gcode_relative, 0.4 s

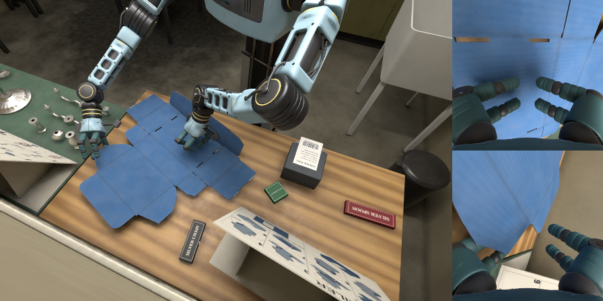R 646 -139 52, 56 66 -50, 25 44 86, 58, tips 19 -37 119, 19 37 119, -19 37 119, -19 -37 119. L 385 47 22, 41 -4 -91, 91 3 40, 20, tips 19 18 109, 19 -18 109, -19 -18 109, -19 18 109. Base. Camera 662 478 776, -40 -37 -84, -69 73 0

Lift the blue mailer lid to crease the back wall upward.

T1 G91 G1 X-28.4 Y9.7 Z55.2 A-9.5 B-6.6 C12.6 S57.7
T2 G91 G1 X-2.2 Y0.4 Z-15.7 A0.0 B0.0 C0.0 S20.4
